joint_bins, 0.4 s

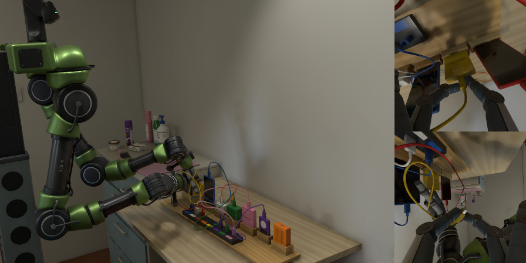R joints 4 -23 126 52 -40 -156, 455 -68 179, 36 88 -32, -93 36 -5, 47, tips 0 -8 146, 12 102 130, -12 11 146. L joints -35 18 93 122 96 97, 605 22 133, 46 6 -88, 32 92 23, 53, tips 0 16 150, 12 -103 128, -12 -5 140. Torso joints 583. Base. Camera -201 -1519 748, 46 86 -23, 88 -48 -5

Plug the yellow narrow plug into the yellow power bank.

128 127 129 128 128 128 64 128 128 128 128 128 128 128 128 128 128 128 132 127 130 124 78 128 134 125 128 128 128 128 128 128 128 128 128 128
